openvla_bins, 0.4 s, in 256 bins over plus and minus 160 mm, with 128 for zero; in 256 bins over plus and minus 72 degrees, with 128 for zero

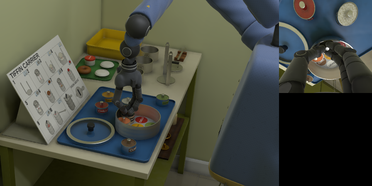R -51 64 1870, -6 88 47, 89 -17 43, 0, tips 0 -11 176, 15 10 178, -15 9 178. Camera 1011, 6 -88 -47

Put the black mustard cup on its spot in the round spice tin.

128 128 128 128 128 128 24 128 119 129 128 137 128 128 138 128
